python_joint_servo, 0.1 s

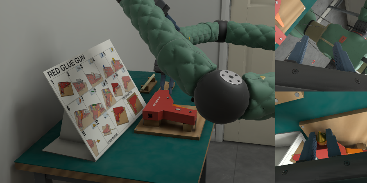R joints 87 47 -81 117 -84 68 -13, 699 -61 59, 9 49 -87, -99 14 -3, 20. L joints 100 37 -74 94 -35 103 -164, 671 78 314, -59 -38 -71, -60 -38 70, 50. Torso joints 450. Base. Camera 574 1326 594, 16 -92 -36, -99 -16 -3
right.servo_j([1.516, 0.823, -1.409, 2.043, -1.468, 1.181, -0.235])
right.gripper.move(0.020)
left.servo_j([1.742, 0.647, -1.296, 1.636, -0.606, 1.797, -2.867])
left.gripper.move(0.050)
torso.move(0.450)
base.move(0.000, 0.000, 0.000)

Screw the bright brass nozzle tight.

right.servo_j([1.465, 0.771, -1.370, 1.870, -1.098, 1.324, -0.269])
right.gripper.move(0.011)
left.servo_j([1.743, 0.647, -1.295, 1.637, -0.605, 1.797, -2.866])
